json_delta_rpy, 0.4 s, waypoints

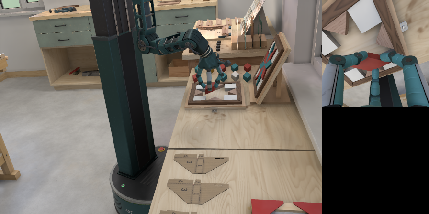R 368 19 76, -1 2 -100, -59 -81 -1, 36, tips 0 -28 152, 18 11 149, -26 15 152. Base. Camera 964 -1175 635, -53 73 -43, 83 55 -11

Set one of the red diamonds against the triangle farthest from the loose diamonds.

{"arm": {"position": {"x": 8.3, "y": -16.2, "z": -8.2}, "rotation": {"roll": -0.2, "pitch": -0.4, "yaw": -1.3}, "grip": 0.15, "thumb": {"thumb_x": 0.0, "thumb_y": 6.6, "thumb_z": -2.0}, "index": {"index_x": -0.3, "index_y": -0.1, "index_z": -0.1}, "middle": {"middle_x": 6.8, "middle_y": -4.3, "middle_z": -3.0}}, "base": {"forward": 0.2, "left": 0.0, "turn_left": 0.0}}
